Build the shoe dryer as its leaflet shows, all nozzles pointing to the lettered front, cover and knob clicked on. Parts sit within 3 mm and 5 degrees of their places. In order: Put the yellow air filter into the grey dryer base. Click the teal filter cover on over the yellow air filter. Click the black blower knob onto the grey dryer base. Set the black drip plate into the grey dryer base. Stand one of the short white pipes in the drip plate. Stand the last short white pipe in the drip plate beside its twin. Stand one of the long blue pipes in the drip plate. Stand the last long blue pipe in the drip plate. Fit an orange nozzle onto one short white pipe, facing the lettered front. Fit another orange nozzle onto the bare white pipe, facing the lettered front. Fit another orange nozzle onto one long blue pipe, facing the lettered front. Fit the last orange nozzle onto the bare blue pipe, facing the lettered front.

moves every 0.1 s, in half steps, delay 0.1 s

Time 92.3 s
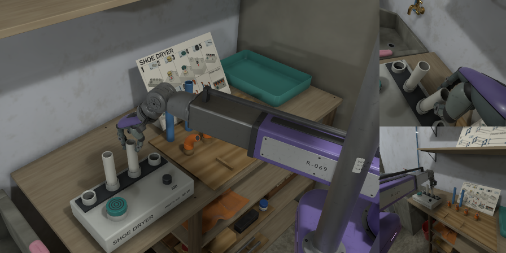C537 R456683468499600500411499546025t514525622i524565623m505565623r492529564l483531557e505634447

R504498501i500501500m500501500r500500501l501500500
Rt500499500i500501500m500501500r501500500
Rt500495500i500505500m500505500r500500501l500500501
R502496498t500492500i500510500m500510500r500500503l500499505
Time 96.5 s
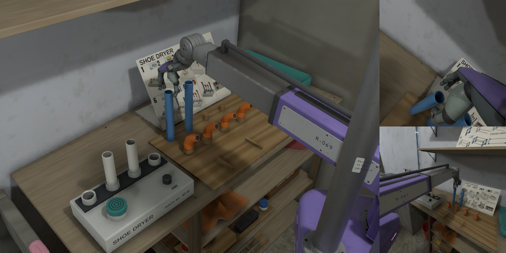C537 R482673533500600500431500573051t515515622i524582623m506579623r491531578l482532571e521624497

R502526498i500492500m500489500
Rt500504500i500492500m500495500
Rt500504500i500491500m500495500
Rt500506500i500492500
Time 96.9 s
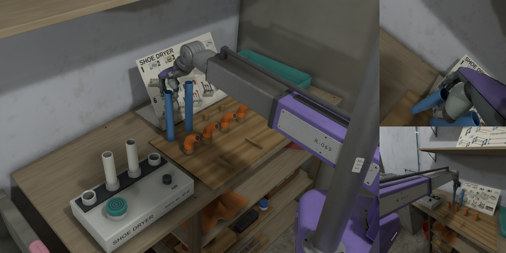C537 R482678533500600500431500573033t515522622i524572623m506568623r491531578l482532571e521629497

Rt500503500
Rt499500500i500496500
Rt500508498i499493499m500495498r500500498l501500499
Rt502517495i499490498m500491497r500499496l501499496
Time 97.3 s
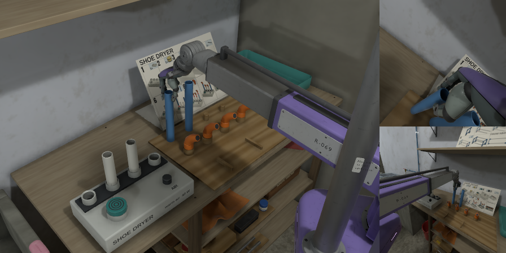C537 R482678533500600500431500573028t515523622i524566623m506566623r491531578l482532570e521629497

Rt503524492i498488497m499489495l502499496
Rr500499496l502499496
R502486498t503524492i498487497m499488496r500499496l502500496
R502472498r500499496l501499496
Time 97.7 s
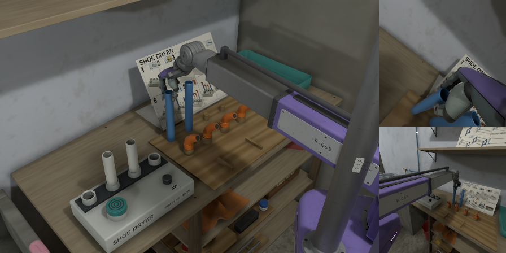C537 R482678533500600500431500573024t515525622i523564623m505564622r492530574l483531566e521629497

R500452498r500499496l501499496
R498438498i498488497r500499496l500499496
R490434486
R479438472i498489497r500499496l500500498
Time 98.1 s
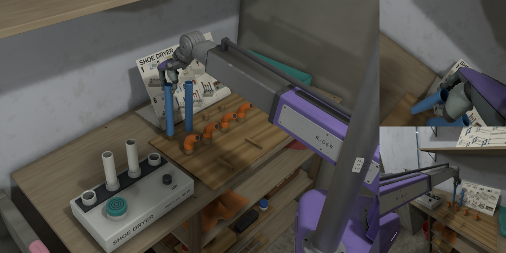C537 R482668533500600500431500573024t515524622i524563623m505564623r492529570l483530560e521622497

R458450450r500499496l501501498
R438458429
R428470417500498502500m500490496r500500496l500501498
R422476414500496502500
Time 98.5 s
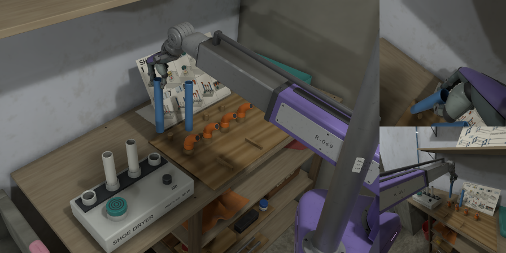C537 R472659522500600500431500573024t515524622i523563623m505564623r492528567l484531558e513614489

R422482414500490500500
R424486415500482500500
R427488411500474500500
R427488411500472502500
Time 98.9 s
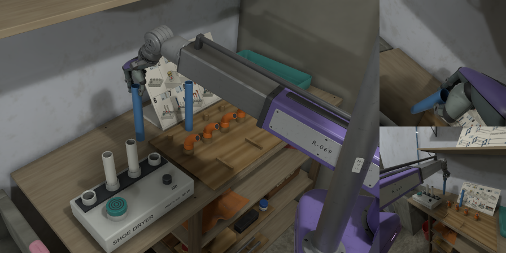C537 R455656505500600500425500566024t515524622i523563623m506564623r492528565l483531556e500610475

R429488410500470500500
R432490408498468500500
R436490405498468500500
R439488403498470502500
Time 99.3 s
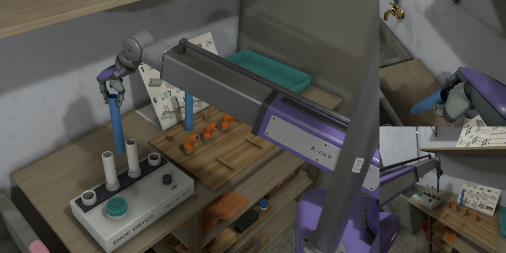C537 R440654486501600500412501548024t515524622i523563623m506564623r492528565l483531556e489609464

R443486400500472502500
R450488399500476502500
R459488395500484502500
R467488394498492500500
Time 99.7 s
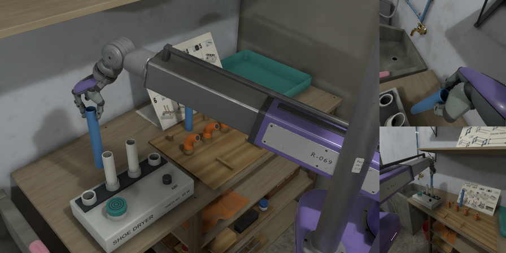C537 R428652465500600501405500531024t515524622i523563623m506564623r492528565l483531556e480607451

R478490398498496500500
R488494410
R501498427
R506504444
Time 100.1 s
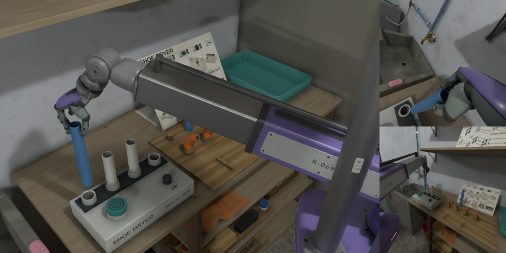C537 R424651445500600500404500529024t515524622i523563623m506564623r492528565l483531556e475606434

R508510469
R506512487
hold
R502500500
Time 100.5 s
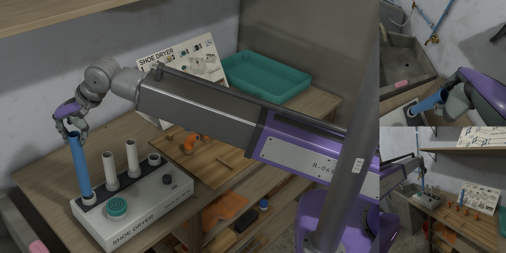C537 R425653439500600500404500529024t515524622i523563623m506564623r492528565l483531556e476608427

hold
hold
hold
hold
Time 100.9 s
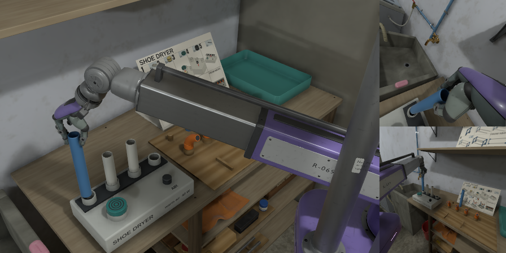C537 R425653439500600500404500528024t515524622i523563623m506564623r492528565l483531556e476608427

R504498503
hold
hold
hold
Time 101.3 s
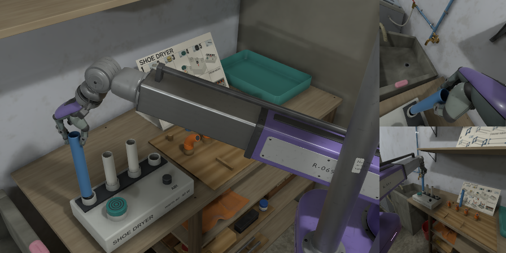C537 R425653439500600500404500528024t515524622i523563623m506564623r492528565l483531556e476608428

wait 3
R504498501502500500500
R504502499502500498500
R504506499
R502508498
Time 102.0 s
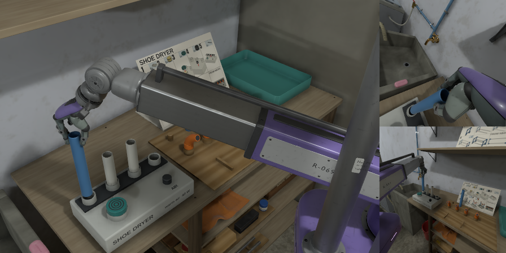C537 R425654439501600501404501529024t515524622i523563623m506564623r492528565l483531556e477608427

R502510500
R502510500
R502510500
R502510500
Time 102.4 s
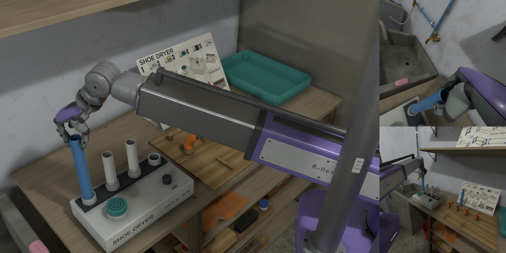C537 R425657439501600501404501528024t515524622i523563623m506564623r492528565l483531556e476611427

R504510501
R504510501
R502508500
R502508500
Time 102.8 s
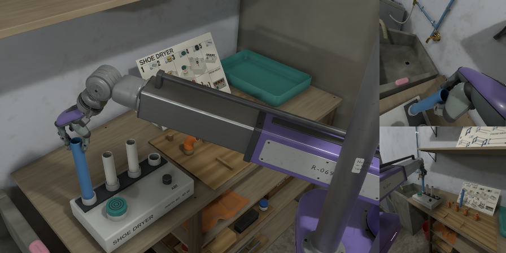C537 R425659439501600501404501528024t515524622i523563623m506564623r492528565l483531556e477612427

R502508500
R502510500
R502510500
R502508500
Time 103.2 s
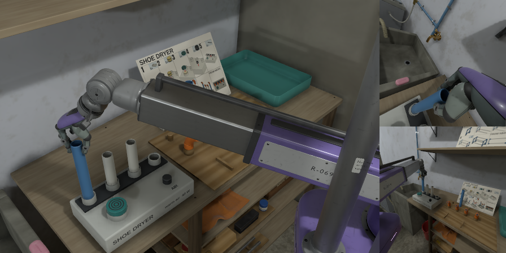C537 R425661439501600501404501528024t515524622i523563623m506564623r492528565l483531556e476614427

R504508501
hold
hold
R502500500
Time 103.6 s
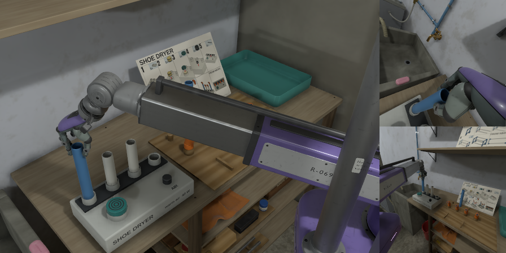C537 R425663439501600501404501528024t515524622i523563623m506564623r492528565l483531556e477616427

hold
Rt502522492i499490497m500491496r500500498
Rt501510497i500496499m500496498r500500499
R502498500t500499500i499500500m500501500r500500501
Ri499500500r500500501
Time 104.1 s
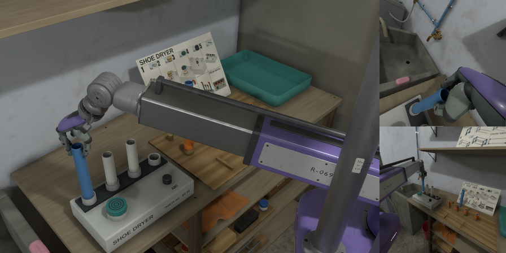C537 R425663439501600501404501529025t515524622i524564623m506565623r492528565l483531556e477616427

Rt500499500i499500500
Ri500501500m500501500r500500499
Rt500499500i500502500m500502500
Rt500495500i500507500m500507500r500500502l500500502
Rt501492500i500511500m500510500r500500503l500499505
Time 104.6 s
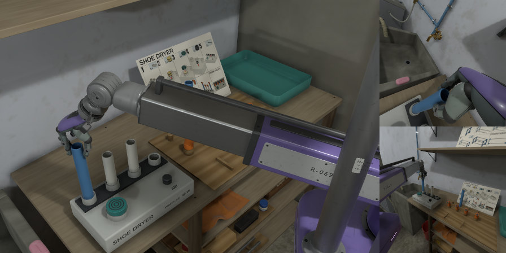C537 R425663439501600501404501528030t514522622i523566623m506567623r492528565l483531556e476616427

R502490500t501491500i500513500m500512500r499502507l499500506
R502480500t500491500i501512499m500511500r499502506l499501507
R504462501t500491500i501511499m500511500r500501505l500501505
R504446503m501508500r500500505l501500506
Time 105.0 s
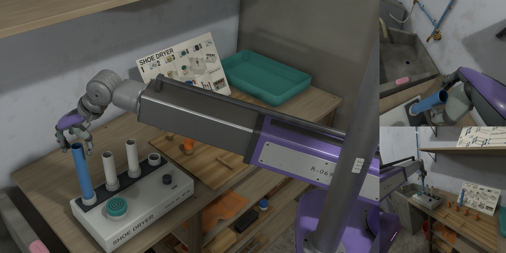C537 R425659439501600501404501529058t515510622i524583623m506582623r491530573l482532564e477613427

R512442514t500497500r500501503l500500505
R521450530t500501500i500502500r500501503l500500504
R537464554t500501500m500501500
R551476577r500501501l500501502
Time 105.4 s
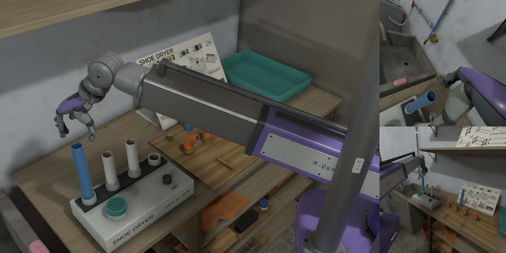C537 R428650443501600501404501528064t515508622i524587623m507587623r492531577l482531568e478606429

R562488591l500501502
R566498594
R566506594
R564508593
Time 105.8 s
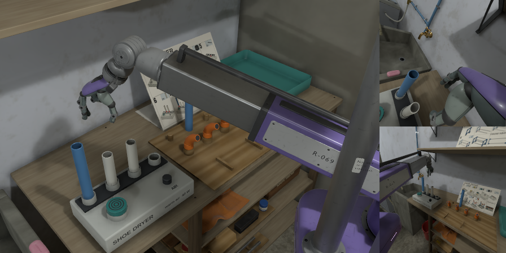C537 R440649461501600501404501528064t515508622i524587623m506587623r491532578l482532570e488604444

R566512594502506498500
R566514592500512500500
R566516592500516500500
R566516594500520500500
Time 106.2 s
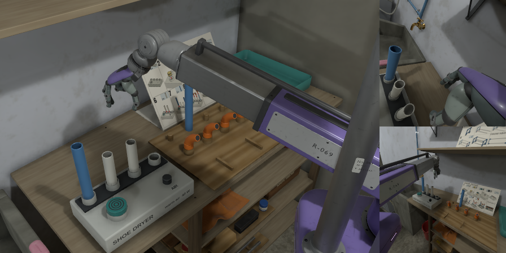C537 R455652482501600500406501535064t515508622i524587623m506587623r491532578l482532570e502607462

R566516592502524500500
R564516591502526500500
R565518589500528500500
R565518589500528500500
